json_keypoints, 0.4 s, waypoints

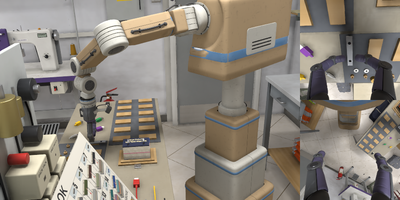R 283 30 528, 0 0 -100, 0 100 0, 126, tips 0 -74 146, 0 74 147. L 207 611 32, 0 -1 -100, -82 57 -1, 20, tips 0 19 130, 0 -17 130. Base. Camera -804 1058 623, 75 -55 -38, -61 -79 -6
{"right": {"points": [283.7, 30.5, 647.5, 283.3, -42.6, 527.6, 283.3, 103.5, 527.4], "thumb": [0.0, -74.4, 146.1], "index": [0.0, 73.6, 146.7]}, "left": {"points": [206.3, 612.0, 151.7, 190.1, 622.7, 31.5, 223.4, 599.8, 31.8], "thumb": [0.0, 19.5, 129.9], "index": [0.0, -17.5, 130.4]}, "base": [0.0, 0.0, 0.000]}

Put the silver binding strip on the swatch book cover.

{"right": {"points": [283.7, 30.6, 647.6, 283.2, -42.6, 527.7, 283.2, 103.5, 527.5]}, "left": {"points": [206.9, 609.6, 130.8, 190.0, 621.5, 10.8, 223.7, 597.8, 10.8], "thumb": [0.0, 19.2, 129.9], "index": [0.0, -18.5, 130.8]}}
